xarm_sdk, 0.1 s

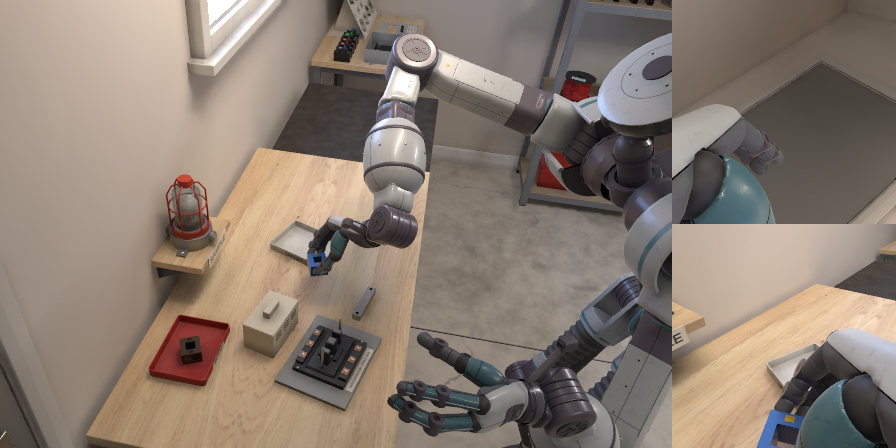R 737 -150 997, 54 3 -84, 6 -100 0, 45, tips 21 23 153, 30 89 155, 6 89 155. L 678 424 1291, 83 -53 18, -48 -84 -27, 119, tips 21 13 152, 30 -130 154, 6 -130 154. Camera 906 928 1952, -15 -78 -61, -99 15 5
right.set_servo_cartesian([737.3, -150.3, 997.0, 179.9, -32.6, 3.5])
right.set_gripper_position(324)
right.move_thumb(21.3, 23.3, 153.3)
right.move_index(29.9, 88.8, 155.0)
right.move_middle(5.6, 89.2, 154.8)
left.set_servo_cartesian([678.4, 423.5, 1291.4, -56.9, -71.1, -154.1])
left.set_gripper_position(850)
left.move_thumb(21.4, 13.5, 151.9)
left.move_index(29.9, -129.6, 153.6)
left.move_middle(5.8, -130.1, 154.5)

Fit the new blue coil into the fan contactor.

right.set_servo_cartesian([735.3, -112.2, 1002.0, 179.9, -32.6, 13.0])
right.set_gripper_position(218)
right.move_thumb(22.2, 35.5, 151.3)
right.move_index(29.8, 80.9, 153.6)
right.move_middle(5.7, 84.5, 153.7)
left.set_servo_cartesian([678.2, 423.4, 1290.5, -57.1, -71.2, -154.0])
